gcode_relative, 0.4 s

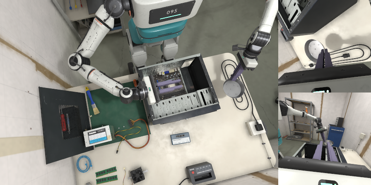R 444 -29 1046, -1 99 -14, 100 1 0, 18. L 454 347 885, 42 -15 -89, -84 30 -45, 3. Base. Camera 609 -259 1802, -22 5 -97, 24 97 -1

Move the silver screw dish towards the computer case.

T2 G91 G1 X-0.6 Y0.0 Z-58.7 A0.0 B0.2 C0.0 S0.0
